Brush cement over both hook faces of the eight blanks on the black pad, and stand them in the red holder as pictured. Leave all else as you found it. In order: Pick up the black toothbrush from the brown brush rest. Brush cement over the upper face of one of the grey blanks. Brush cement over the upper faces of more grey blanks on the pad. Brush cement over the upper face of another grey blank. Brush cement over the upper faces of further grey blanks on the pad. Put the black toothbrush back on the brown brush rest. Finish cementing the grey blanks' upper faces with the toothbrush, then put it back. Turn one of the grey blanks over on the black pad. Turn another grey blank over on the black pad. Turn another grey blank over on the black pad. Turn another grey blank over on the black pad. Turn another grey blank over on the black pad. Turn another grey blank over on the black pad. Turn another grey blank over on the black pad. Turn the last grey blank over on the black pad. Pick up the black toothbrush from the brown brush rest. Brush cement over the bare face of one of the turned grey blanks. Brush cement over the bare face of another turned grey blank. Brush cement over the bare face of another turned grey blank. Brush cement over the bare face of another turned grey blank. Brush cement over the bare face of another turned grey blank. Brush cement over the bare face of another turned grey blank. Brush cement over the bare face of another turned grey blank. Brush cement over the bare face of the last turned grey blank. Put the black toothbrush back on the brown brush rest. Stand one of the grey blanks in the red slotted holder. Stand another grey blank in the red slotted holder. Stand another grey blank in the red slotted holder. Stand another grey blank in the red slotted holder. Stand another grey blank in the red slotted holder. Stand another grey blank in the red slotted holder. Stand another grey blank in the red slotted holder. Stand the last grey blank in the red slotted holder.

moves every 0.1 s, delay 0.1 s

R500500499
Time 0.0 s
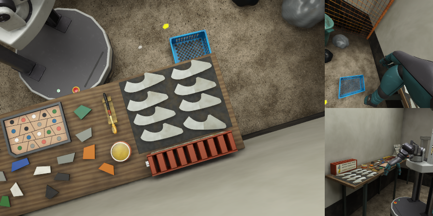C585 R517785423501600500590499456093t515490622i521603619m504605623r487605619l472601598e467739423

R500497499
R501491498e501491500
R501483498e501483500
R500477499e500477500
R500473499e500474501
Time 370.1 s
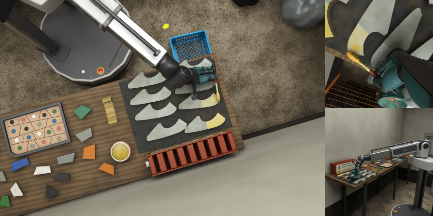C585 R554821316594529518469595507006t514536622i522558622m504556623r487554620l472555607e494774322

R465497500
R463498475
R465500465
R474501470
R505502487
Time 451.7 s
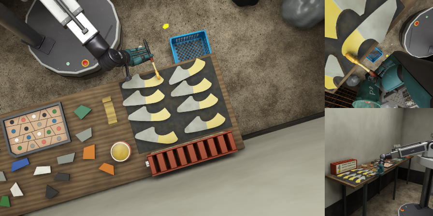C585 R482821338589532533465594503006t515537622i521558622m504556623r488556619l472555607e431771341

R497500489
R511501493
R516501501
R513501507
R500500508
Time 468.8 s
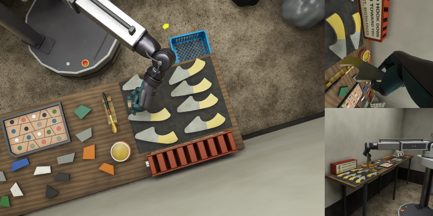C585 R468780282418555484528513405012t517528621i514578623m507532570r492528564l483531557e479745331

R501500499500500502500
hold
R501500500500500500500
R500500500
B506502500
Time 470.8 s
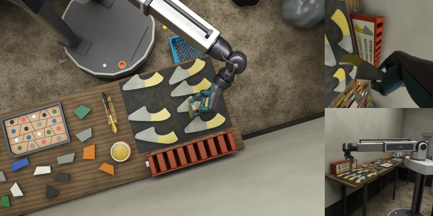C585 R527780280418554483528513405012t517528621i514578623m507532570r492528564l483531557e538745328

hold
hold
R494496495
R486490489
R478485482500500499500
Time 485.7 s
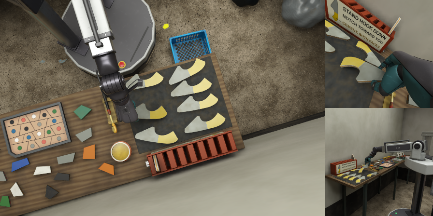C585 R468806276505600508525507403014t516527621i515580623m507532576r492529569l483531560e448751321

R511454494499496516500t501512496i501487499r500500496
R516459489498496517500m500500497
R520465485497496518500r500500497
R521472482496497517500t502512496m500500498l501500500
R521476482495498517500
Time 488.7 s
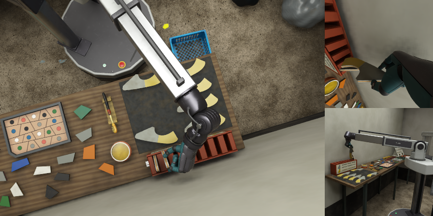C585 R502758230423562484533517407013t517528622i515579623m507532570r492529565l483531557e514722283

R501501499499500500500
R502503497498500501500
R502508497
R501512498
R500509499
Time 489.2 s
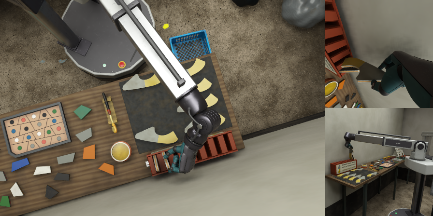C585 R502761229423561483533515407013t517528622i515579623m507532570r492529565l483531557e515726283

hold
hold
hold
hold
R501509500
R501518499
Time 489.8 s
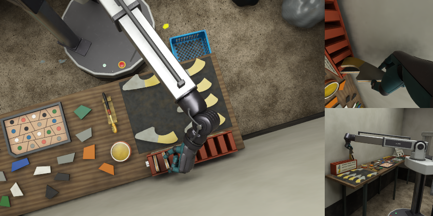C585 R502764229423561483533515407013t517528622i515579623m507532570r492529565l483531557e515728283

R501526498
R501532498
R501536498
R501537498
R501531498
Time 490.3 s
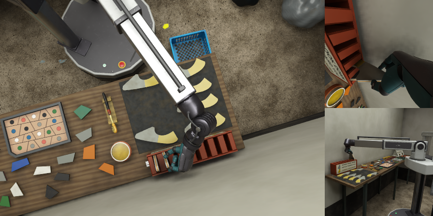C585 R502781228423561483532515407013t517528622i515579623m507532570r492529565l483531557e515743282

R501524498
R501518498
R501513499t501512496
R501507500
hold
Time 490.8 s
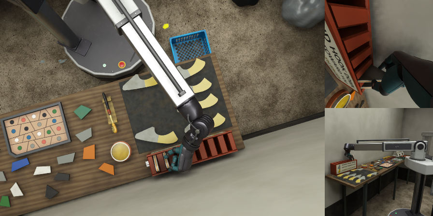C585 R503791227423561483532515407012t516529621i515580623m507532570r492529565l483531557e516751281

hold
R500499500t502508498i501490500
R500498500t500503499i500496500r500500499
Rt500499500i500501500r500500501
R502497501r499500500
R509493504t500499500r500500499
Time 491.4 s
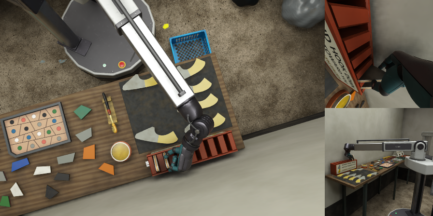C585 R503790227423561483533515407014t516528621i515581623m507532570r492529565l483531557e516751281

R514489509t500499500i500501500r500500499
R509490524t500496500i500503500
R501492538t499489501i500506500m500501507r500500503l500500506
R493496547500501498500t499484501i500508499m500501511r500499506l499500505
R489501548501501496500t499483501i500509499m500503513r499502509l499501509
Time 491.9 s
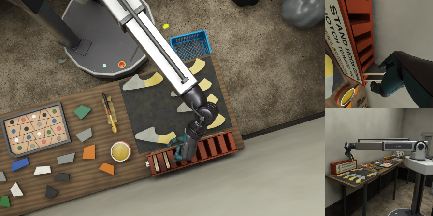C585 R506786240423562483533515407024t516521622i515586623m507532574r492529567l483530559e518747290

R492506546503500492500t500487500i501508499l500501505
R495510541504501487500i501504499m499503506r499502506l500502507
R498511534505501484500t500496500i500501500l500501505
R501512527505501483500t500498500i500498501r500501502
R503513522505501483500i500497501
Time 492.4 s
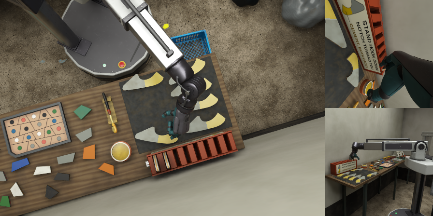C585 R503791262438578487535513407046t515504622i515594621m506536586r491531578l482532569e507745311

R503514520505500483500
R503514520505500483500l500501501
R503513520505501483500
R503513519505501483500
R502514519505500483500
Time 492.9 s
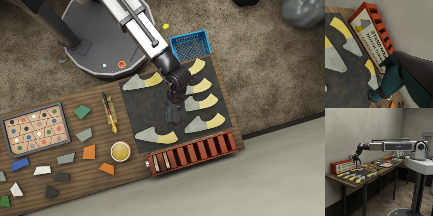C585 R506799275469595496538509408045t515504622i515591622m506536586r491532578l482532570e492747321

R502514519505500482500
R503514520505500482500
R503514520505501483500
R502515520505501483500
R503515520505500483500
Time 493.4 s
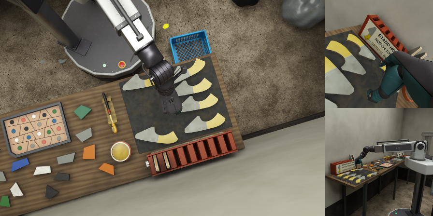C585 R508807285498600504540504408045t515504622i516591622m506536586r491532578l482533570e482752327

R503517521505500483500
R504523525504500485500
R505527528503501488500
R505524524502500493500
R504518516
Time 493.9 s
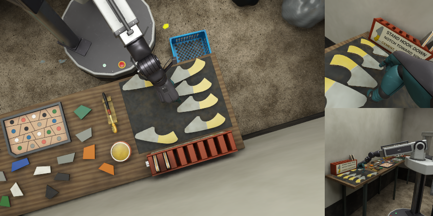C585 R511819300525596511540500408045t515504622i515591622m506536586r491532578l482533570e471765338

R503510508
hold
hold
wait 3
R500501499
hold
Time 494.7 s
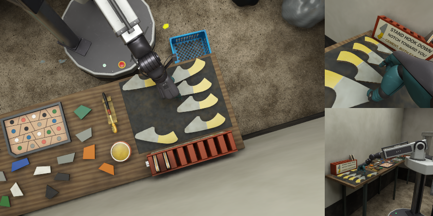C585 R512822302525596511541500409045t515504622i515591622m506536586r491532578l482533570e471767340

hold
R501500499
hold
Rt500502500
Rt501511501
Rt501512501
Rt501512501
Rt501509500
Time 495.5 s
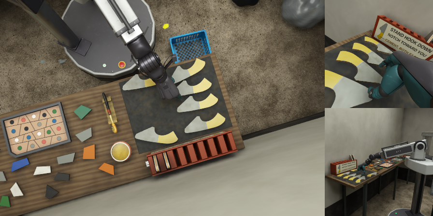C585 R512822302525596511541500409035t516514623i515591622m506536586r491532578l482533570e471767340

hold
Rt501504500
Rt501503500
Rt501503500
Rt500503500
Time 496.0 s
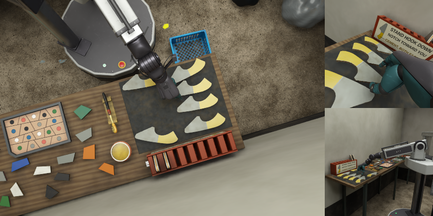C585 R512822302525596511541500409027t517522623i515591622m506536586r491532578l482533570e471767340

Rt500503499
Rt500503499
Rt500503499
R500501500t500503499
R500508501500501500500t501503499
R500515501
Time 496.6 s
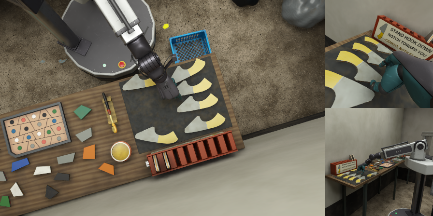C585 R511823302525596511540500408021t518528622i515591622m506536586r491532578l482533570e471768340

R500517501501501500500t500501500
R500515500
R500509500
hold
hold
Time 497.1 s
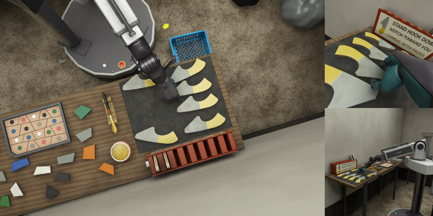C585 R511829302525596511539501408019t518529621i515591622m506536586r491532578l482533570e471773340

R501501499t497496500i500498500
Rt496499501i499495501
Ri500497501
hold
Rt497501500i500496500
Rt497501500i499495500
